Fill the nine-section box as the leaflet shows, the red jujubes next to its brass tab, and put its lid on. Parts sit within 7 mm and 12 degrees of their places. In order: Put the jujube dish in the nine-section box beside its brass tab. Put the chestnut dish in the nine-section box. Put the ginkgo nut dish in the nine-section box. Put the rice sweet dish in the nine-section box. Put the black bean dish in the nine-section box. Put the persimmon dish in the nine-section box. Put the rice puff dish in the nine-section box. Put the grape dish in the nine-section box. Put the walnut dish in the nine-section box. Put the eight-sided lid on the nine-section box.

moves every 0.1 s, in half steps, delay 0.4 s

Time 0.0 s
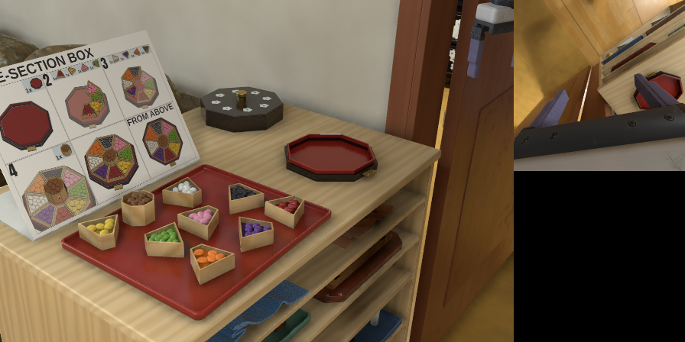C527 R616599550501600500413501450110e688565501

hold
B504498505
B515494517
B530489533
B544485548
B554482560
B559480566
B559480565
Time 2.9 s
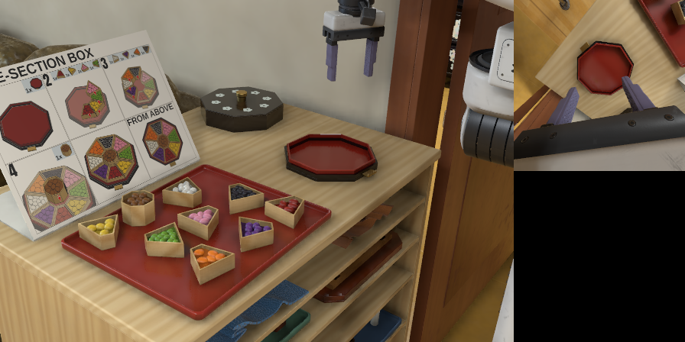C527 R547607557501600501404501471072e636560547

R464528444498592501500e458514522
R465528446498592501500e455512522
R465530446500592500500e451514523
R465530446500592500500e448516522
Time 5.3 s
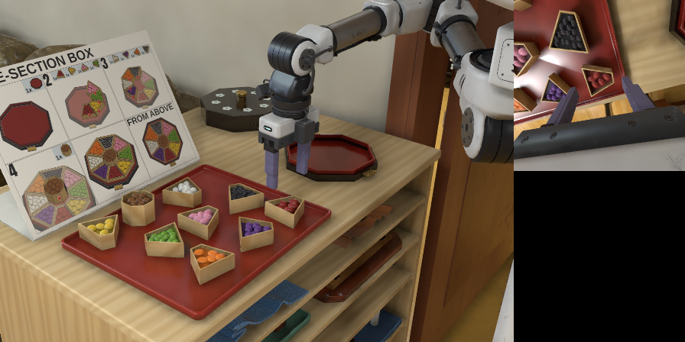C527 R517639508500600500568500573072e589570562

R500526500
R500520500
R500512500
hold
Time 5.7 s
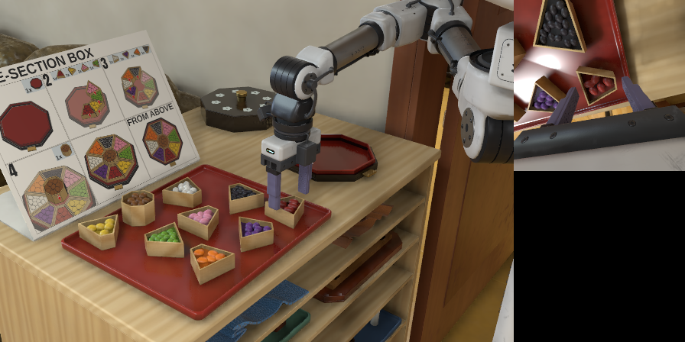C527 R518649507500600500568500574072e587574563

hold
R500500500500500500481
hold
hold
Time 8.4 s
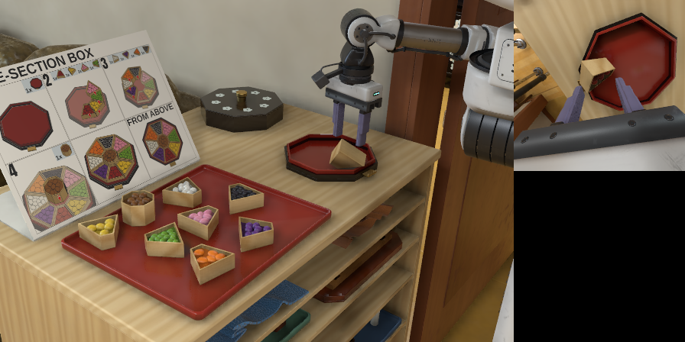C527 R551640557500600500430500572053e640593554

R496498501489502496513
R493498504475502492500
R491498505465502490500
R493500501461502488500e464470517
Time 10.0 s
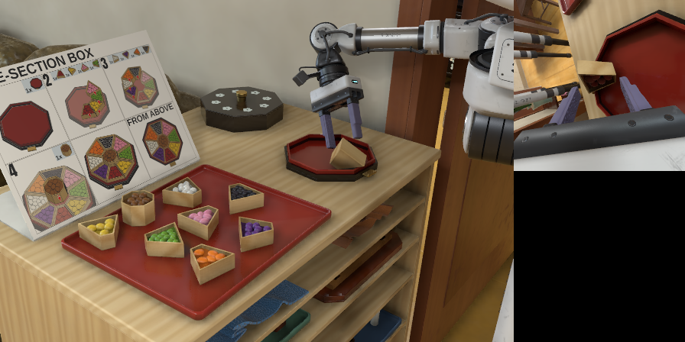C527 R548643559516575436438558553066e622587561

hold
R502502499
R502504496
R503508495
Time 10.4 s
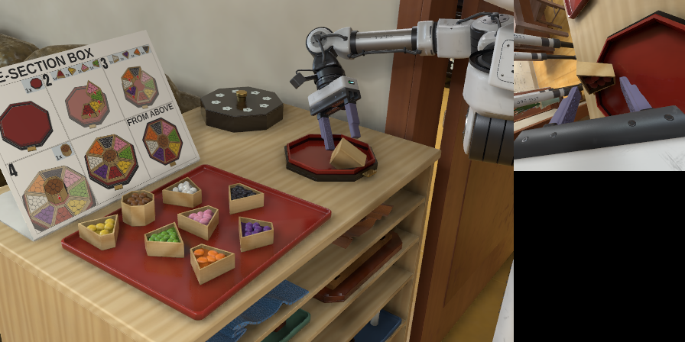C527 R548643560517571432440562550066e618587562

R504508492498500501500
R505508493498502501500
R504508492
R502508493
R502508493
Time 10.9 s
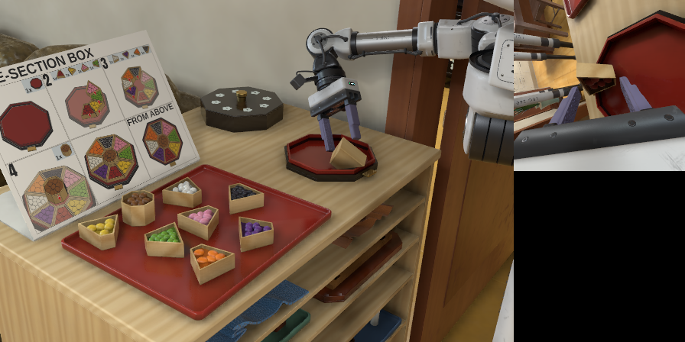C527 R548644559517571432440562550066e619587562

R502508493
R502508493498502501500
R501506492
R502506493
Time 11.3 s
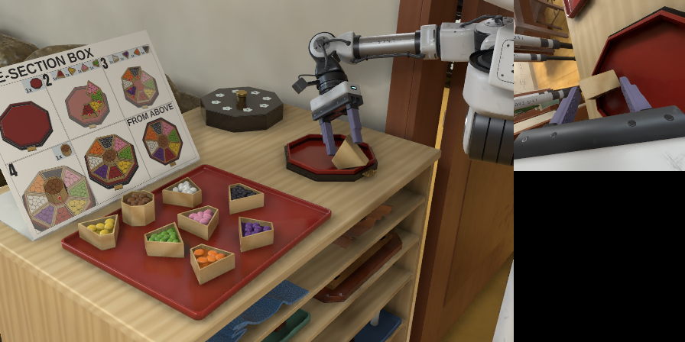C527 R549646557516571432440562550066e620588562

R500506494
R500504497
hold
hold
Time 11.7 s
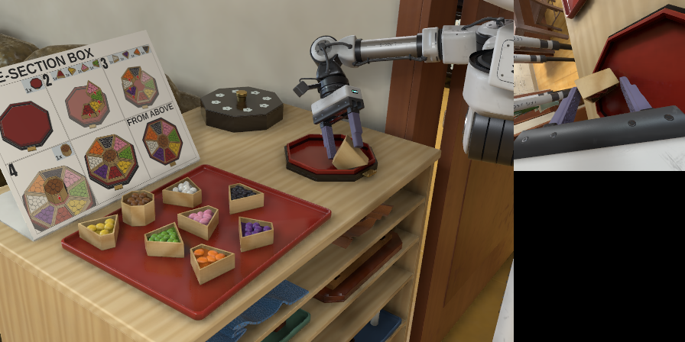C527 R549647556515571431440562550066e622589561

R500500500496496501500
R500500500493490501500
R499500498488484502500e472494507
R499500498486482502500e467480507
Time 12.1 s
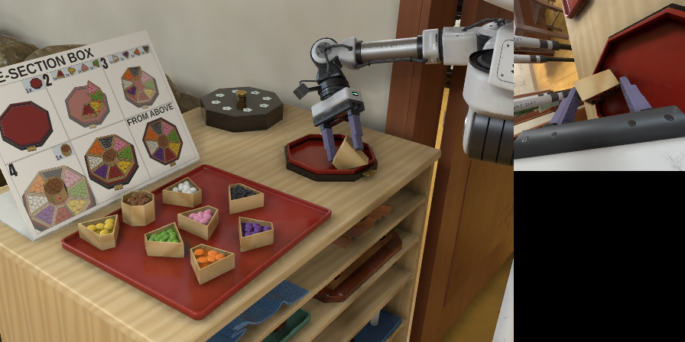C527 R549648555515571431440562550066e622589561

R499498498486480502500e460476508
R497498500486480502500e457480508
R497498500486480502500e460480505
R500498500486482502500e461480504
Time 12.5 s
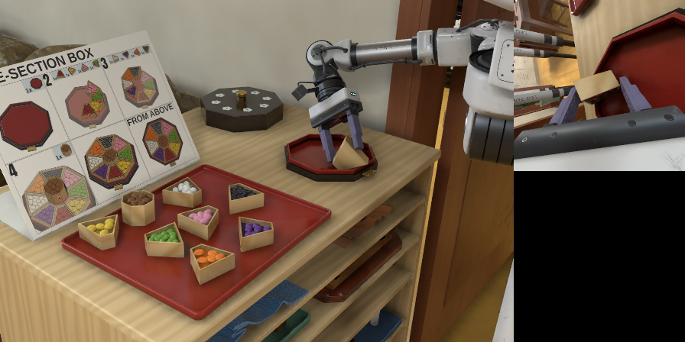C527 R549648555520567428436564542066e619590562

R500500500488484502500e464486504
R499500498490486501500e473492502
R499500498493492501500
hold
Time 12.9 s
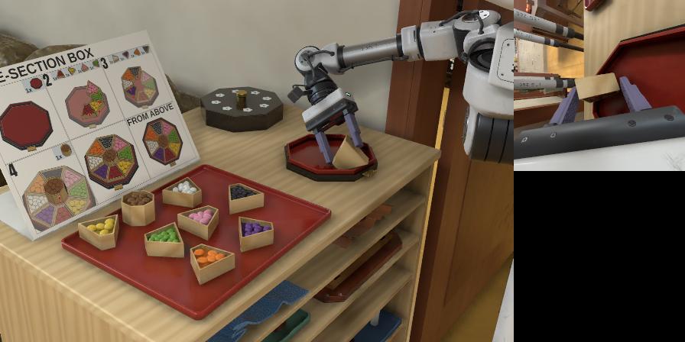C527 R549648555528560425431567528066e611586564

R500500500
hold
hold
R500500500500500500485
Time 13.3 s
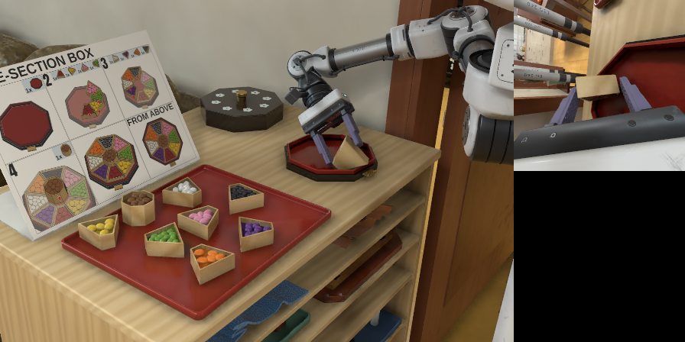C527 R549647555535555424429568517066e605584564

hold
hold
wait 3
R500498500
R500494500
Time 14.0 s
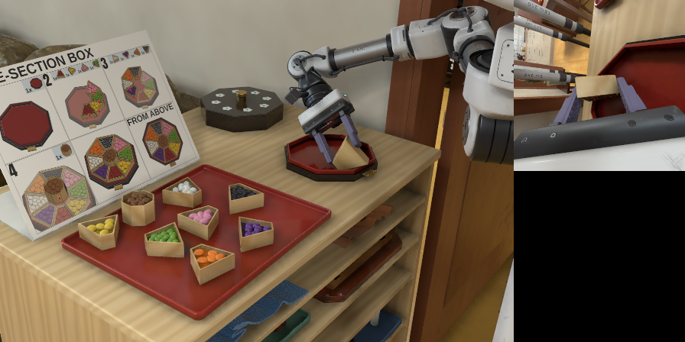C527 R549647555534555424428568517057e605584564

R500486500503500500500
R500480500506500500500
R498478501514498498500
R500478503523498496500
R498480504537496495500e500432484
R500482506550494495500e500420479
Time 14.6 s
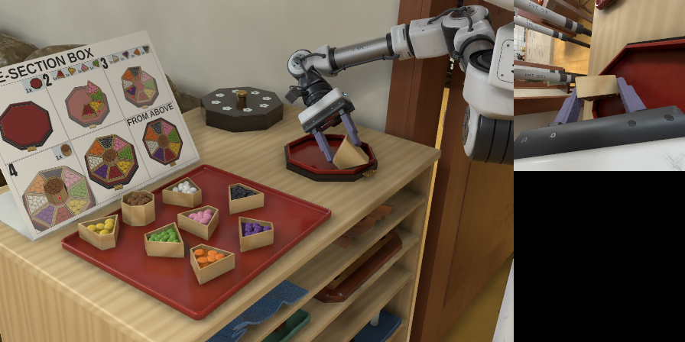C527 R549647555534555424428568517057e606583564

R500486506557492494500
R500490506560494494500e508442478
R498494507562494493500e511466485
R498498507562494493500e512492495
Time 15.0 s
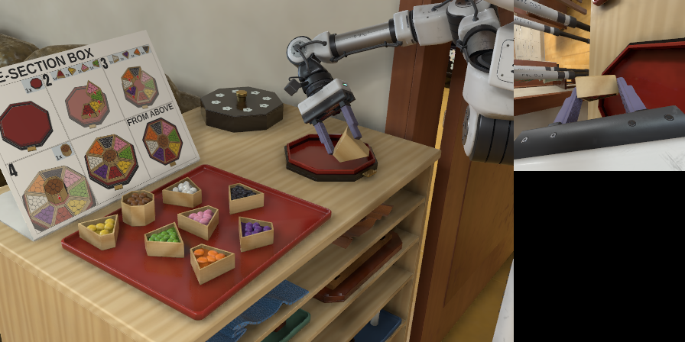C527 R549642556537566434429566526057e606575562

R501504507562494493500e503494497
R501510507563492494500e492496499
R498512507565492493500e480494501
R497516505565492493500
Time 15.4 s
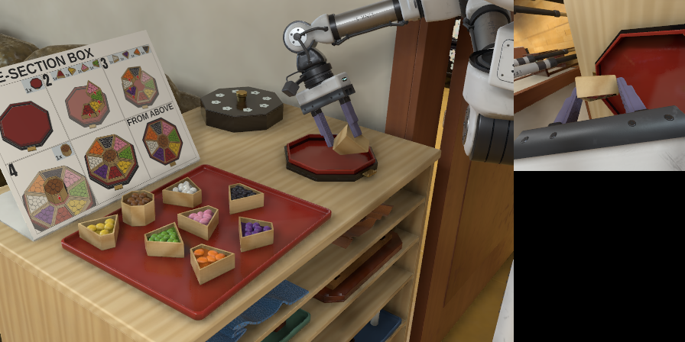C527 R548640557543584467430554547057e607563558

R498518507562494493500e450490500
R501520507559494492500e448510507
R500522506553494495500e445520509
R500522506546494496500
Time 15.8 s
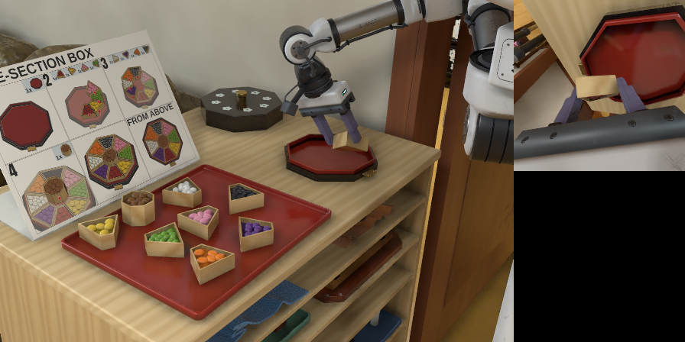C527 R548642558547588508429532563057e606562558

R498514504531496497500
hold
R502502499504500499500
hold
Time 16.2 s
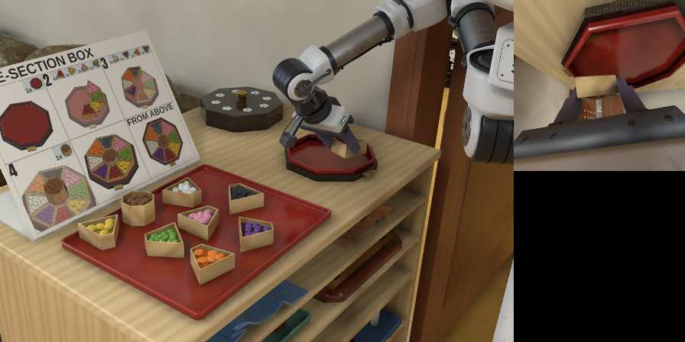C527 R548646560550575544427509568057e596562559

R500500500
hold
R498504501
R498510501
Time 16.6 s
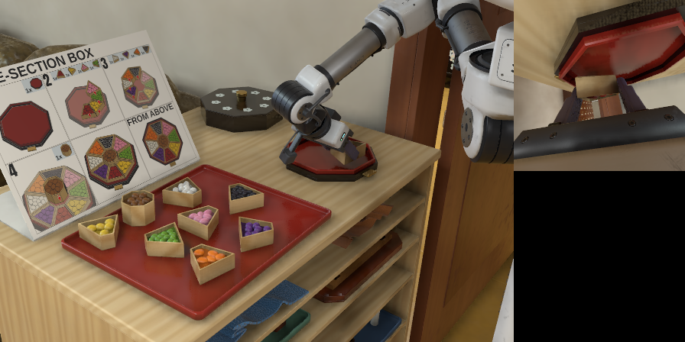C527 R548648560550567555426500567057e591563559

R498512501
R501512502
R501512502
R500512500
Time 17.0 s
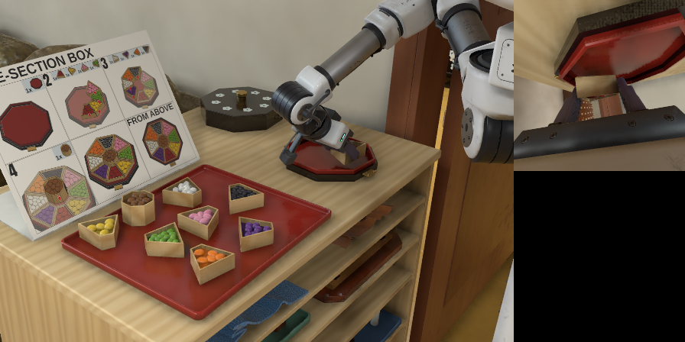C527 R548648560550567555426500567057e590563559

R498510501
R498510501
hold
hold
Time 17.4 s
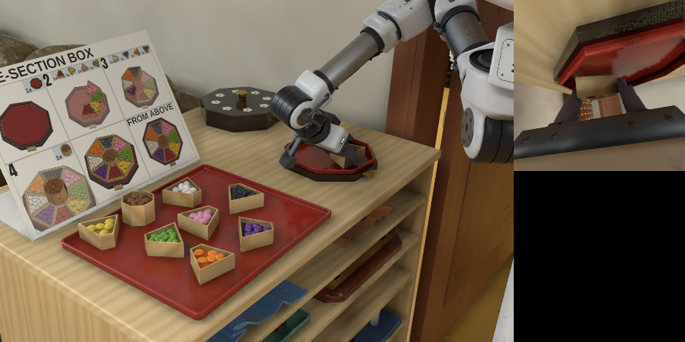C527 R548650560550567555426500567057e590564560

hold
R501500502500500500511
hold
hold
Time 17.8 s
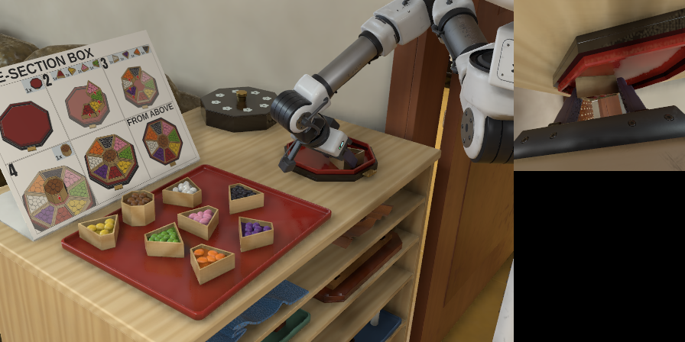C527 R548652561550567555426500567057e589566560

hold
hold
hold
R500500500495502504500
R500500500489502512500
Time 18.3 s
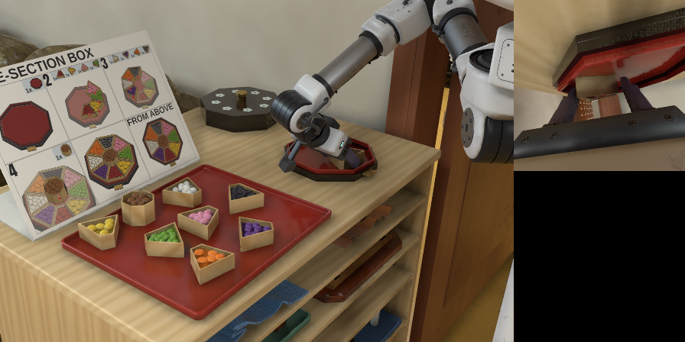C527 R548652561550567555426500567068e589566560

R503498503480502520500
R503498503474500525500
R505498503469502528500
R505498503466502534500
R504498505464502535500
R504498505464502535500
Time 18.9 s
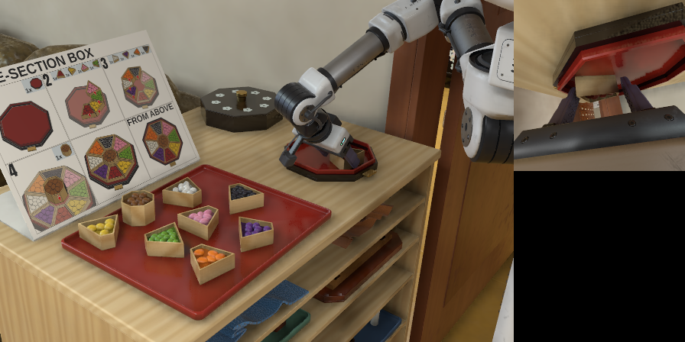C527 R548652561546574550427500568068e595565560

R504500505466502534500
R505500503467504533500
R504500502472502529500
R503498503475502523500e560548484
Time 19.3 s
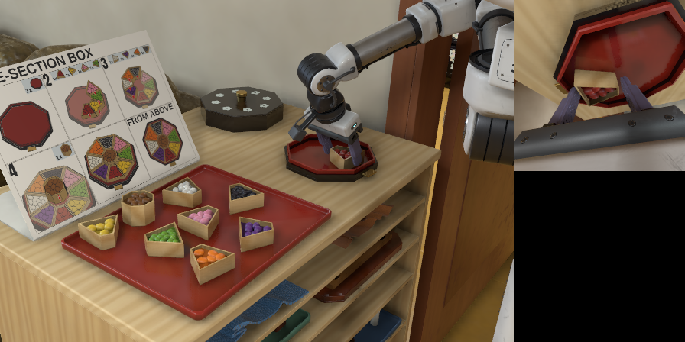C527 R549652561531589533428499569068e616566558

R503500503483500517500
R501500502491500508500
R500500500497500503500
hold
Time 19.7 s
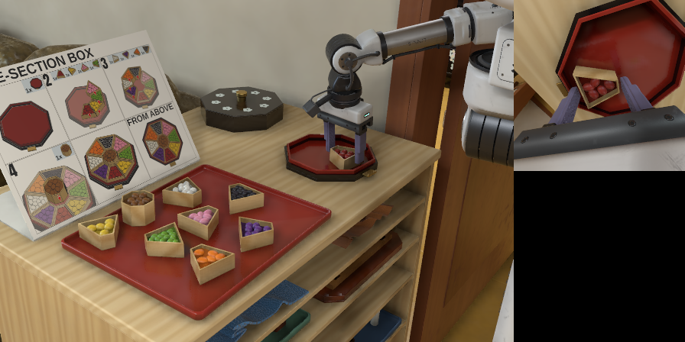C527 R550652562508599508429500570068e634574554

hold
R500500500500500500485
hold
hold
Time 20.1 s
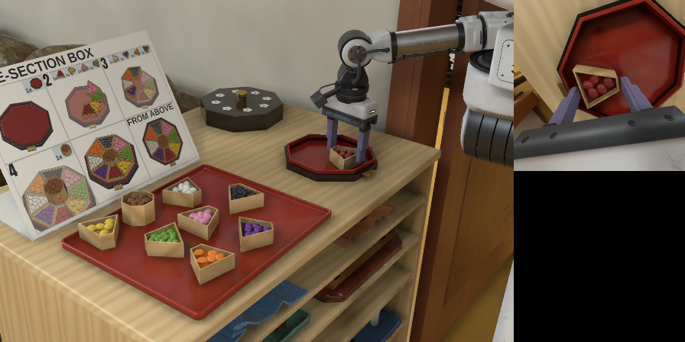C527 R550652562500600500429500571068e639579553

hold
hold
hold
R502500499
R505496496
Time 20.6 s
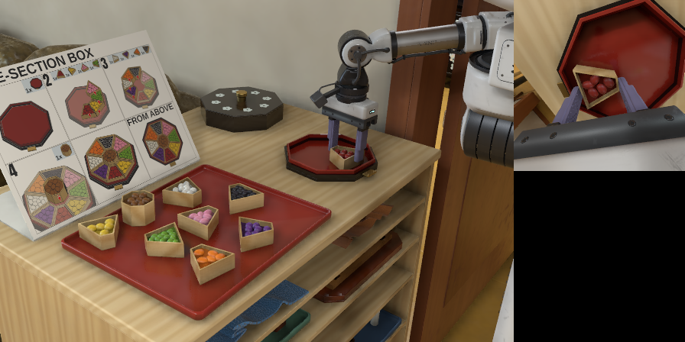C527 R550652562500600500429500571057e639579553

R510494494500498500500
R514494491500496500500
R517498489500496500500
R515500490
R512500493500498500500
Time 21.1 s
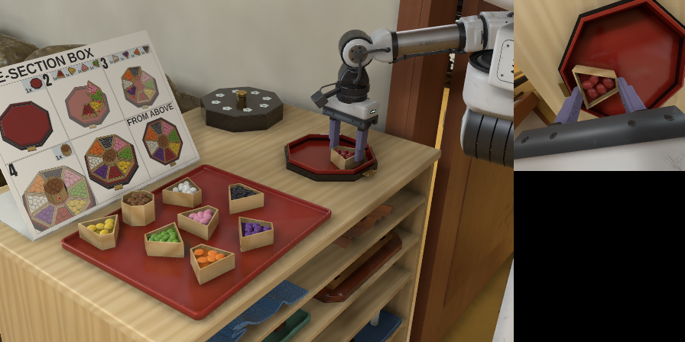C527 R550651562500600500429500571057e639579552

R509502495
R505506496
hold
R502504499
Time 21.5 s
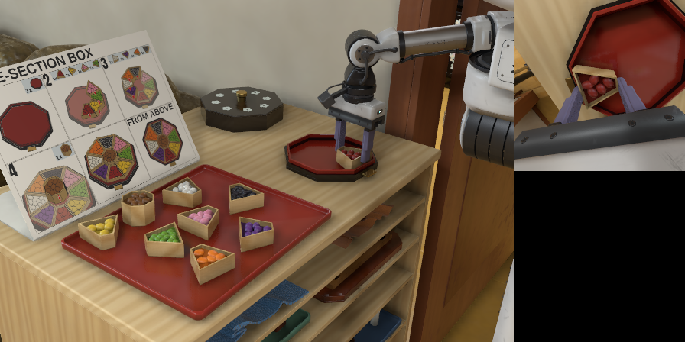C527 R553651560500600500428500569057e642579550

hold
hold
R502502499500500500515
hold
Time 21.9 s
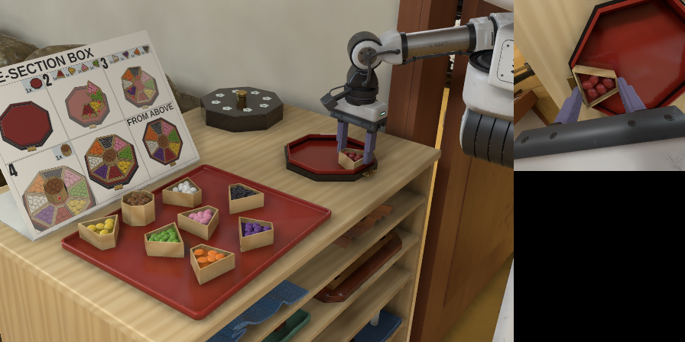C527 R554652559499600500427500569057e643579550

hold
hold
R500500500
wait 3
R497478500
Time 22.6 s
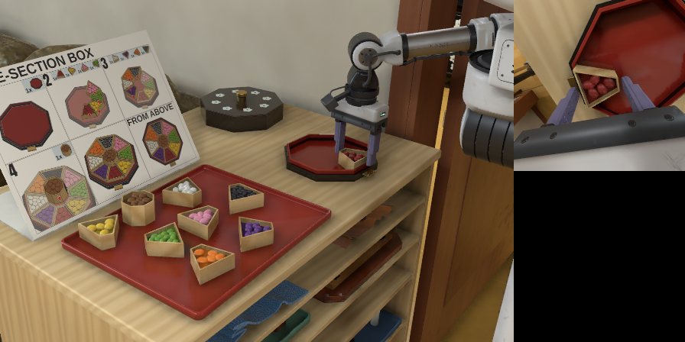C527 R555652559499600500427500569072e644579550

R491456495
R462442477
R430448454499502498500
R400464437499504498500
R387484428500508500500
R382496421500510500500
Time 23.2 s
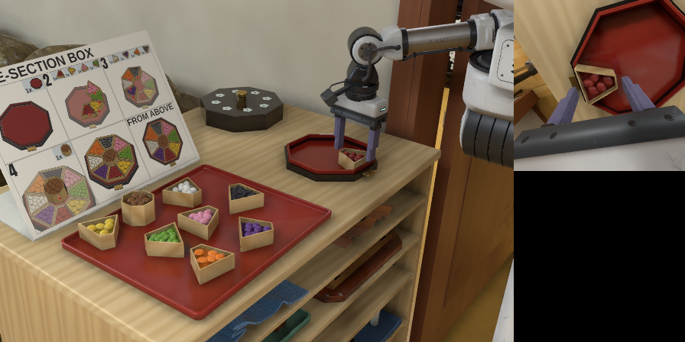C527 R554648559499600500427499569072e643577549

R382500421498510501500
R380500423498510501500
R380500423498510501500
R380500423500512500500
